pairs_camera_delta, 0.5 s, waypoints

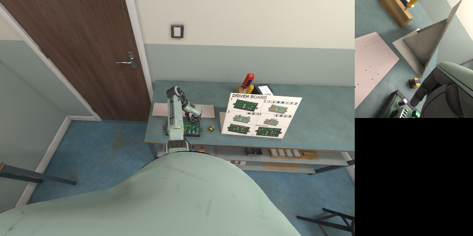R 109 16 958, 2 73 68, 100 2 -5, 14, tips 20 33 149, 20 80 150, 8 52 88, -13 48 79. Base. Camera 899, 0 -54 -84

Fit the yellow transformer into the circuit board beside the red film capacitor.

position x=+35 y=+4 z=-5 rotation rx=+3.4 ry=-18.9 rz=-27.2 grip=+1 thumb thumb_x=+0 thumb_y=+0 thumb_z=+0 index index_x=-1 index_y=+0 index_z=+0 middle middle_x=+0 middle_y=+0 middle_z=+1 ring ring_x=+0 ring_y=+0 ring_z=+1 | base forward=+0 left=+0 turn_left=+0.0
